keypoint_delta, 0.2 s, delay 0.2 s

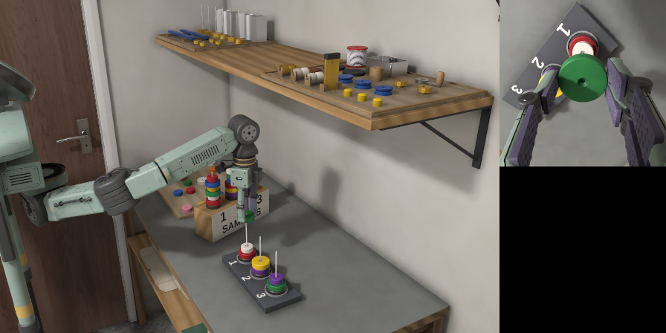R -23 642 1178, 0 100 0, 35 0 94, 48. Base. Camera 822, -1 39 92, 100 2 0

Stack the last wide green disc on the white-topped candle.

R501516500503501508497501491
